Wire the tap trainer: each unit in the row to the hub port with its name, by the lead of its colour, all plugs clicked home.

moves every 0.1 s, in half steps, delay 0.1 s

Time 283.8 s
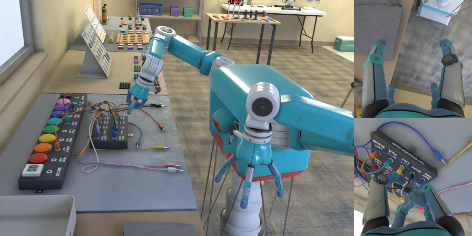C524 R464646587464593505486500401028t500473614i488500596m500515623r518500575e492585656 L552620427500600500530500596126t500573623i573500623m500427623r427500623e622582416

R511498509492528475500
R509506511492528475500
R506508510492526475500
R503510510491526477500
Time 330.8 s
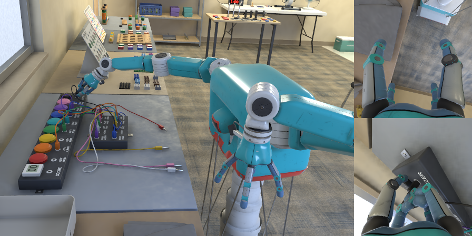C524 R386666677431571489523507403027t500476628i488500596m500516623r518500575e492616661 L552620427500600500530500596126t500573623i573500623m500427623r427500623e622582416

Rt500497499m500497500
Rt500502499m500495500
Rt500502499m500493499
Rm500493498
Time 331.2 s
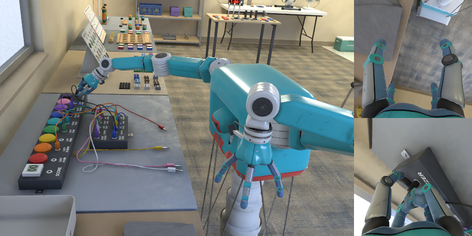C524 R386666677431571489523508403035t500467628i488500596m500516624r518500575e492616661 L552620427500600500530500595126t500573623i573500623m500427623r427500623e622582416

Rt500498501m500493497
Rt500497501m500494496
R503494503m500494496e505490506
R518478503m500496496e525466539
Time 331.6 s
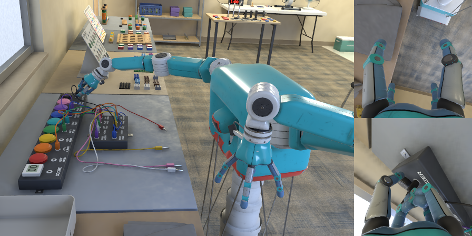C524 R386666676431571489523507403035t500466628i488500596m500514623r518500575e492616661 L552620427500600500530500595126t500573623i573500623m500427623r427500623e622582416

R535460501
R547448500m500499498
R551434496500500497500t500504499m500503502
R554416496500500494500t500507497
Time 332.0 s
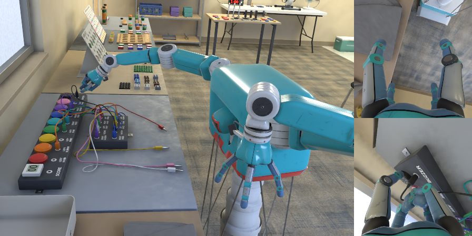C524 R392660677431571490522508403032t500465628i488500596m500511620r518500575e500607671 L552620427500600500530500596126t500573623i573500623m500427623r427500623e622582416

R555412487501500489500t500507497m500503503
R556416473502500480500t500506497
R557446446504500471500t500505497e521450503
R557478425506500466500e509460495
